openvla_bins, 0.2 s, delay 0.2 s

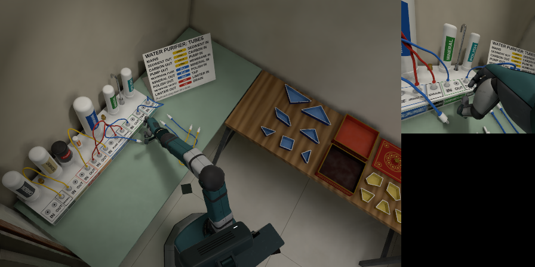R -295 -23 1615, -59 25 77, -11 -97 24, 16, tips 17 25 107, 17 68 108, 6 44 74. Base. Camera 1580, 11 -45 -89

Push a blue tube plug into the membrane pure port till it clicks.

126 129 126 136 144 91 42 128 128 128 128 128 128 128 128 128 128 128 128
